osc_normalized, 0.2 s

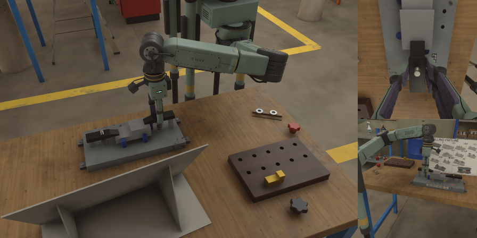R 469 -406 102, 0 0 -100, -100 5 0, 32. Base. Camera 1218 -601 731, -72 26 -65, 36 93 -2

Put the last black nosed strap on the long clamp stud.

[-0.001, -0.001, -0.007, -0.004, -0.001, 0.001, 0.27, 0.000, 0.000, 0.000]
